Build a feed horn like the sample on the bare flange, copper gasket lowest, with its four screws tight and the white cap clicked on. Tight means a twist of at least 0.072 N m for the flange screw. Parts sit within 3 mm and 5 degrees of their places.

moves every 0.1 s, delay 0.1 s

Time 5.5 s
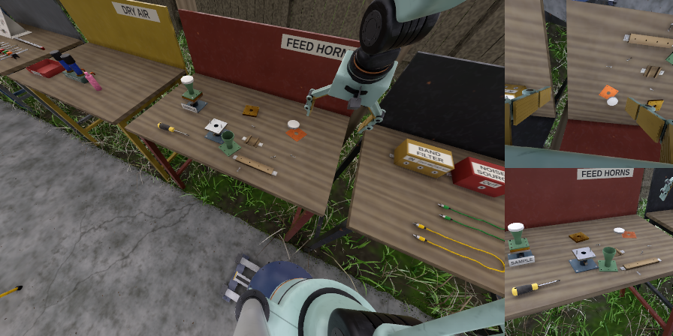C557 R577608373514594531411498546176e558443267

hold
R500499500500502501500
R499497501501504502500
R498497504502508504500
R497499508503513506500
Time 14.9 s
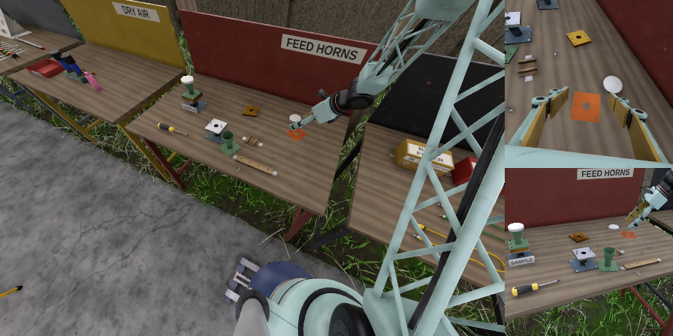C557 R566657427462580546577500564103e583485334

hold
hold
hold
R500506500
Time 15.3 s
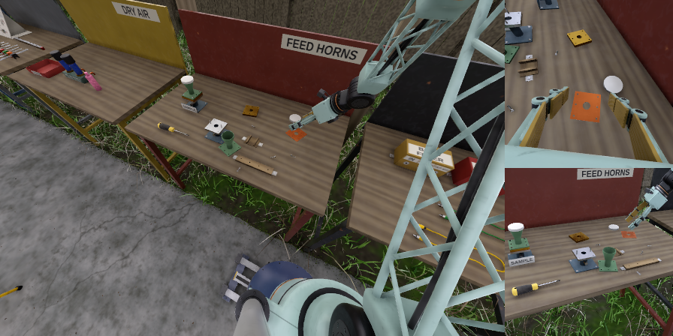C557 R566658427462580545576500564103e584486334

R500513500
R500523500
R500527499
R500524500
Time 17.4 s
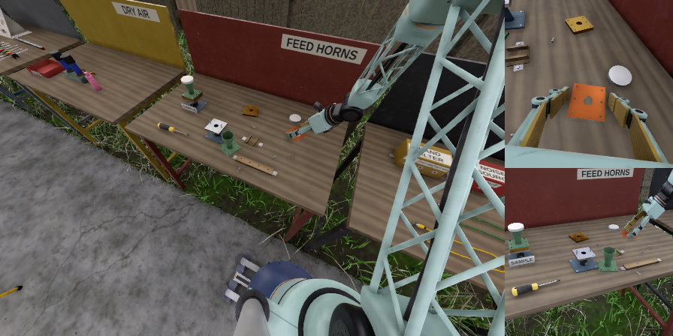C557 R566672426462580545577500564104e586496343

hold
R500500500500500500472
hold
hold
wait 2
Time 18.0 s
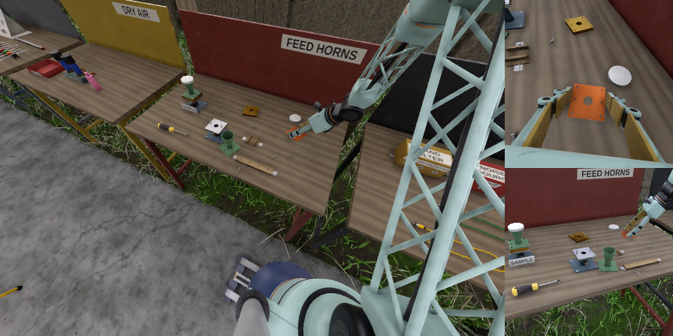C557 R566672426462581545577500564088e586496343

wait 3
R500494500
R500485500
R500469500
R500458500
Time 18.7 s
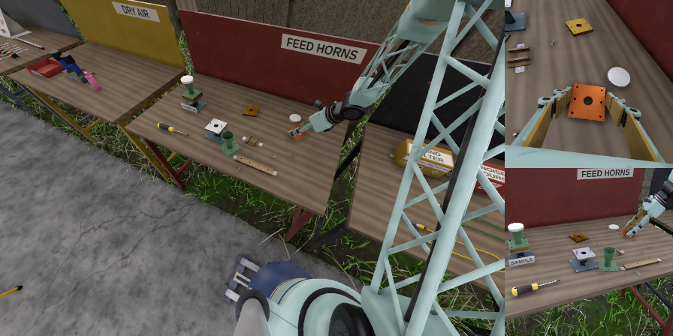C557 R566669426462580546577500564088e585493341

R499449499
R500446500
R500448500
R500454501
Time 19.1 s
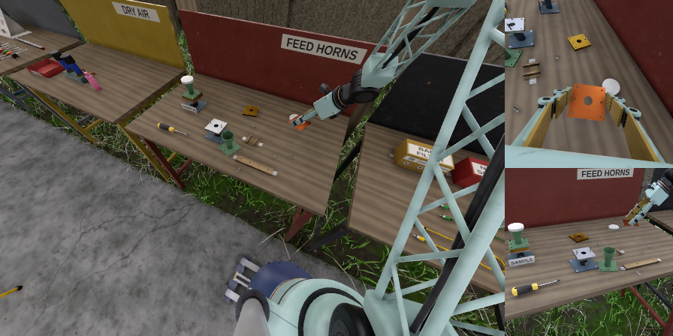C557 R566648426462581546577500564088e582479328

R500466501
R500479501
R499491501
R499497500
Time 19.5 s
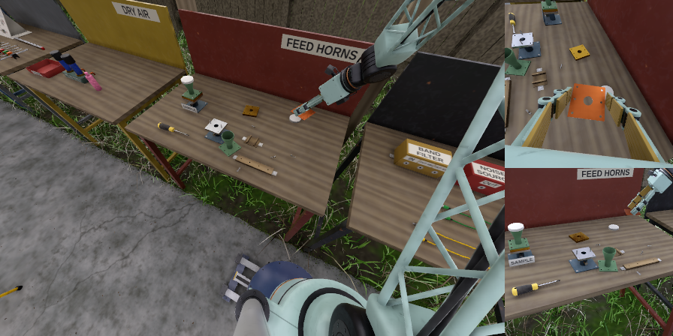C557 R566633426462581545577500564088e579471318

R500500500500500500500
hold
hold
B500500501
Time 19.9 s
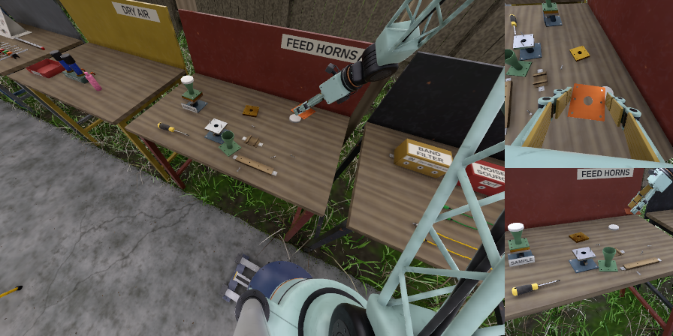C557 R566632426462581545577500564088e579471318

R500499500 B500500508
B500500522
B500500538
B500500551
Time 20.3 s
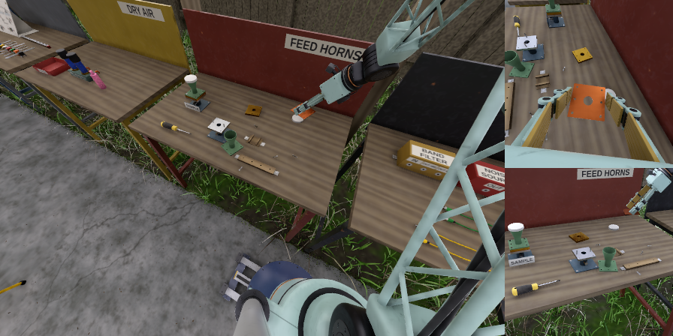C557 R566632426461580545576501565088e579471318

B500500561
B500500567
B500500570
B500500568
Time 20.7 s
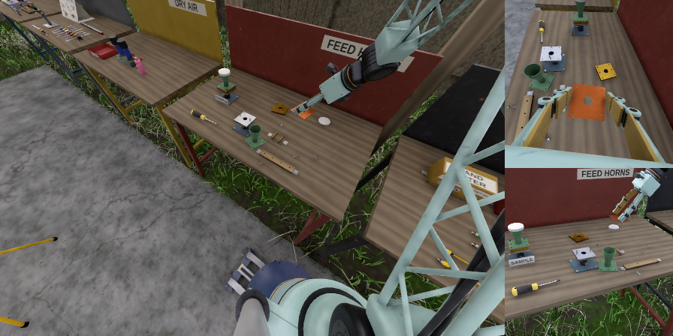C557 R566632426462581545577500564088e579471318

B500500564
B500500555
B500500543
B500500529
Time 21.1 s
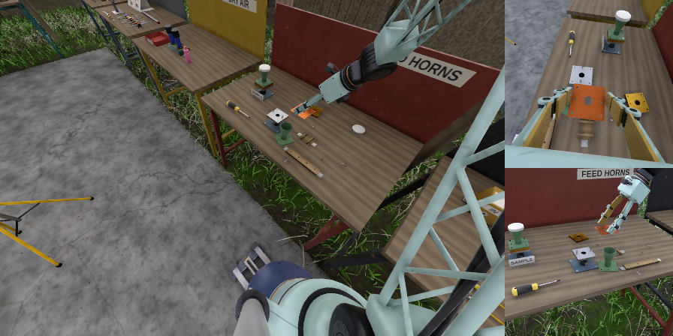C557 R566632426463581545577499564088e579470318

B500500514
hold
hold
hold
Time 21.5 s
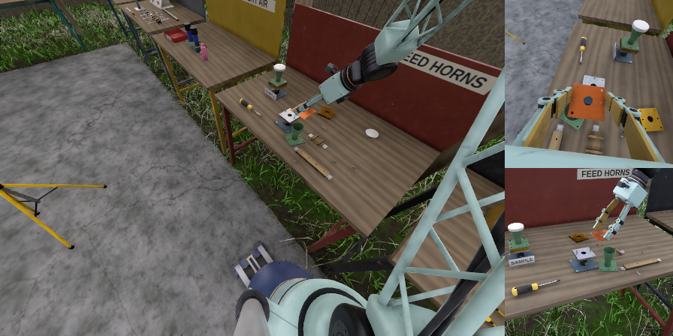C557 R566632426463581545577500564088e579471318

hold
R499500501500497500500
R498500503500492500500
R497501506500486500500
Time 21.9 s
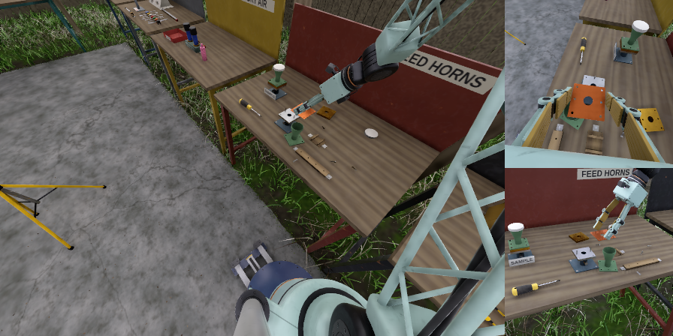C557 R565632427461581545575500566088e580471318

R495502508500481501500
R494503512500475501500
R493503514500469501500
R491504515501465501500
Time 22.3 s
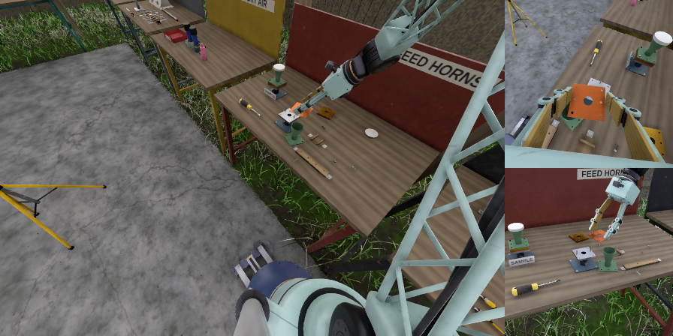C557 R563633430451581531553500584088e583478326

R490505516501463501500
R490505516501463502500
R491504516501463502500
R491504515501464502500
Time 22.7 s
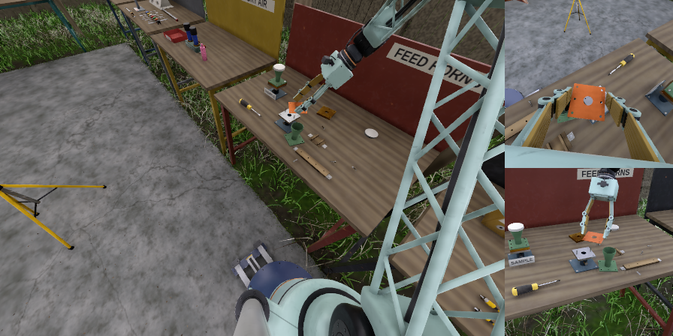C557 R560634436442582499501501600088e585497344

R490504514501467501500
R491504512501473502500
R492503510500479502500
R495502507500485502500
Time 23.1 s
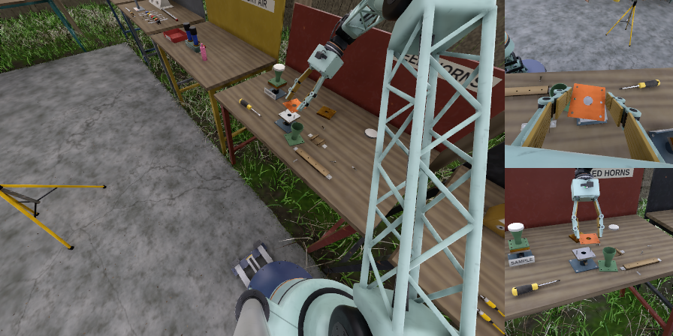C557 R557636442449581472453501588088e580519360

R496502504500490501500
hold
R498500501
hold
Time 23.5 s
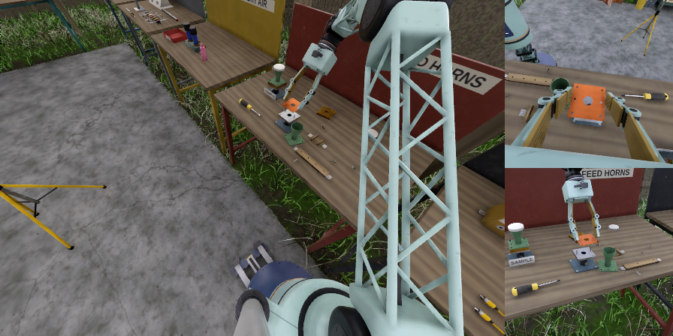C557 R556637444454581463439501579088e577528365

hold
hold
hold
R499505502
R498511503
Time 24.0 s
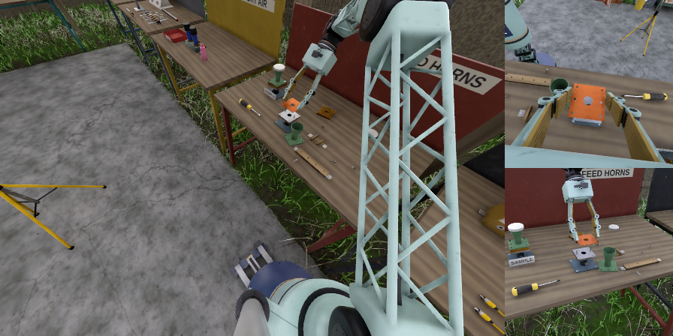C557 R555637444453581464439500579088e577528365

R497519505500499500500
R498523505
R498522504
R499515502
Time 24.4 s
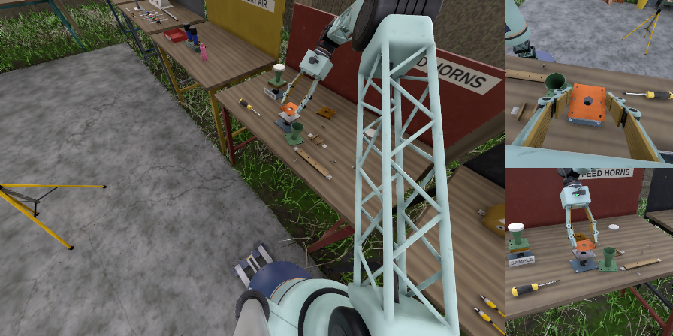C557 R555645446454580463438501579088e577534368

R500506501
hold
hold
hold
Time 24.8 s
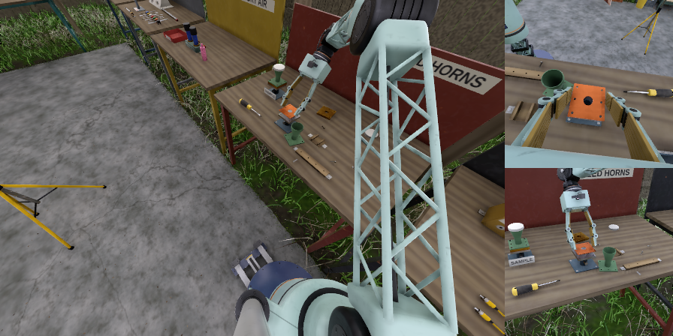C557 R554648447453581463438500579088e577536369

hold
R500501500
R500503500
R500504500
R500504500
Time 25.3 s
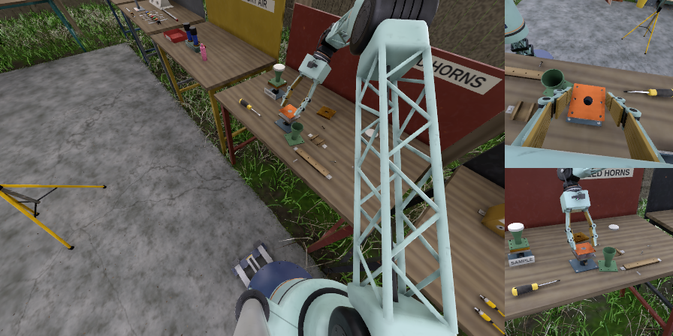C557 R554649447454581463438500579088e577536369

R500505500
R500506500
R499506501
R499505501
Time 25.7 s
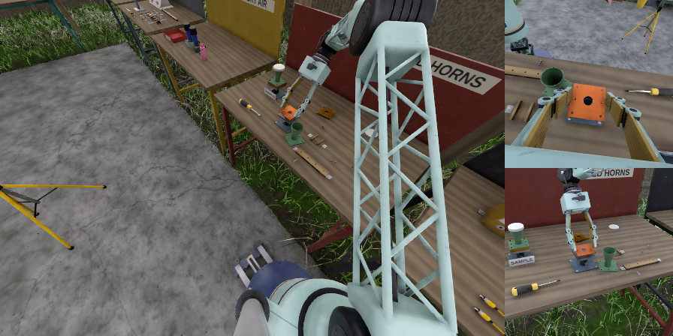C557 R555651446454581463438500579088e577537370

R499505501
R499505501
R499505501
R499505501
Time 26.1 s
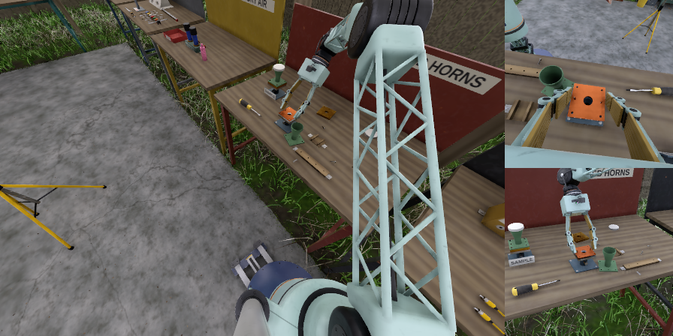C557 R555653447454581463438501579088e577539370

R499505501
R499504501
R500500500500500500500
hold
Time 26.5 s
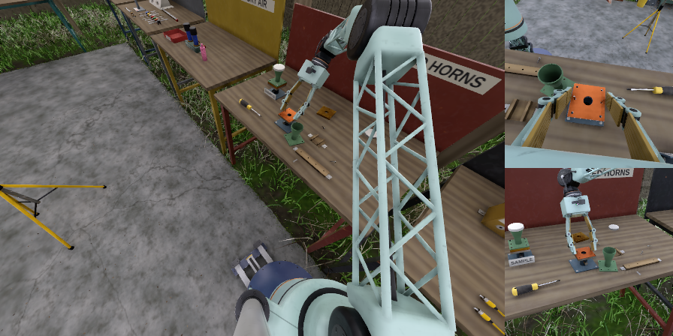C557 R555655447453581463438500579088e577540371

hold
hold
hold
hold
R499499501501500500517
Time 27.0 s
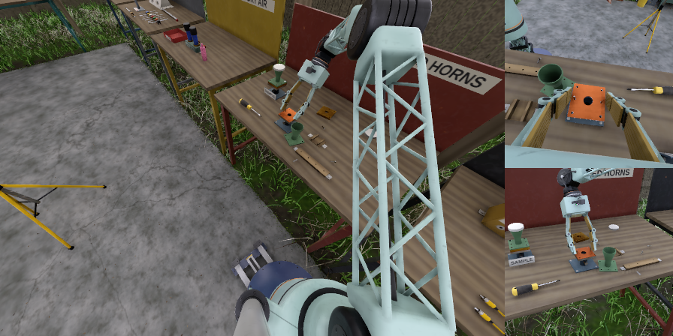C557 R555655446454581463438501579088e577540370

hold
hold
hold
hold
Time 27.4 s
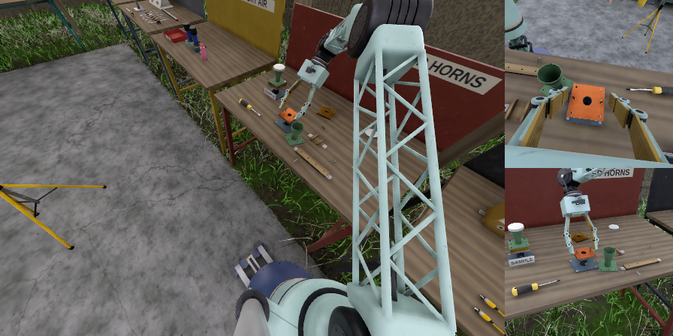C557 R554654447454581464438500579105e577539370

hold
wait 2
R500498500500502503500
R500496500501505506500
R502492500502508510500
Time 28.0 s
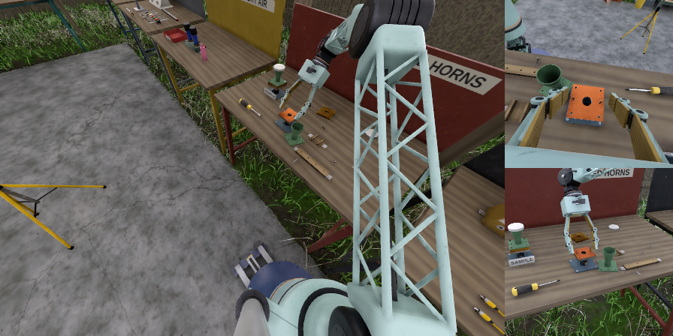C557 R554654447451580465440498580105e578539370

R502489501504512514500
R504487502505517519500
R505483502505522522500
R509481504505526523500
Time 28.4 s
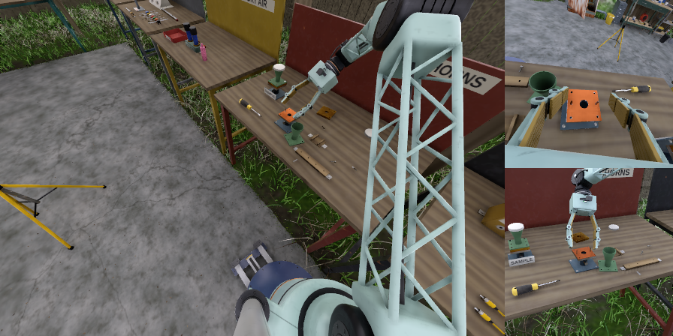C557 R555649447429568481459482589105e588533365

R511481505506529523500
R515484506505532520500
R517487507503533517497
R519490507502532513500
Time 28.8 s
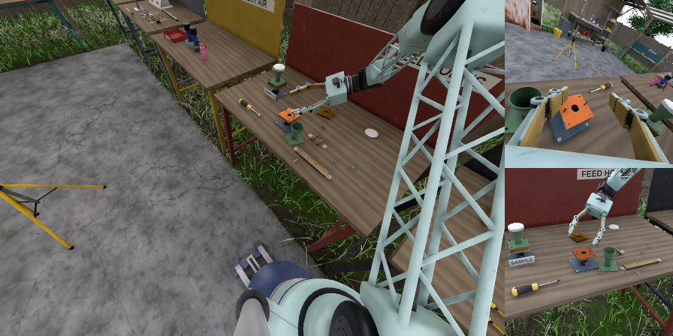C557 R560642449412543521508470595105e603522356

R521493508501531510500
R521495507500530506500
R521499508499529503500
R520500507498528501500
